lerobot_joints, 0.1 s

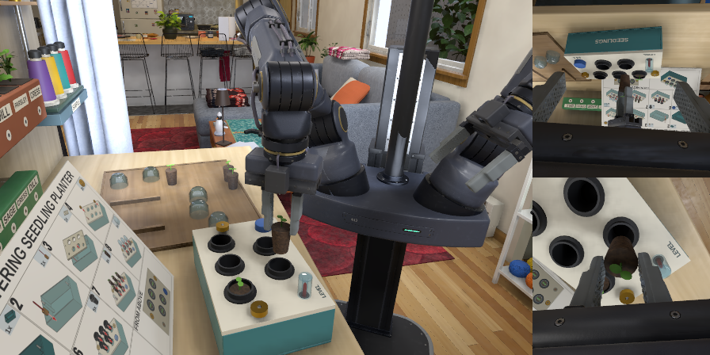R joints 3 35 22 79 -33 77 26, 526 -170 1038, 0 0 -100, -2 100 0, 33. L joints -2 -3 8 118 23 47 -72, 386 87 1123, 28 -62 -73, 91 40 0, 110. Torso joints 528. Base. Camera 1045 -21 1364, -86 -29 -41, -33 94 2
{"right_j1.pos": 3.0, "right_j2.pos": 35.2, "right_j3.pos": 22.5, "right_j4.pos": 79.2, "right_j5.pos": -33.1, "right_j6.pos": 76.8, "right_j7.pos": 25.9, "right_grip.pos": 30, "left_j1.pos": -2.4, "left_j2.pos": -2.6, "left_j3.pos": 7.9, "left_j4.pos": 117.9, "left_j5.pos": 22.7, "left_j6.pos": 46.8, "left_j7.pos": -72.0, "left_grip.pos": 100, "t1.pos": 528.0, "forward.pos": 0.0, "left.pos": 0.0, "turn_left.pos": 0.0}

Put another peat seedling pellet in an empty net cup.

{"right_j1.pos": 3.2, "right_j2.pos": 35.3, "right_j3.pos": 22.3, "right_j4.pos": 79.9, "right_j5.pos": -33.2, "right_j6.pos": 75.8, "right_j7.pos": 26.0, "right_grip.pos": 29, "left_j1.pos": -2.4, "left_j2.pos": -2.5, "left_j3.pos": 7.9, "left_j4.pos": 117.8, "left_j5.pos": 22.8, "left_j6.pos": 46.8, "left_j7.pos": -72.1, "left_grip.pos": 100, "t1.pos": 528.0, "forward.pos": 0.1, "left.pos": 0.1, "turn_left.pos": 0.0}
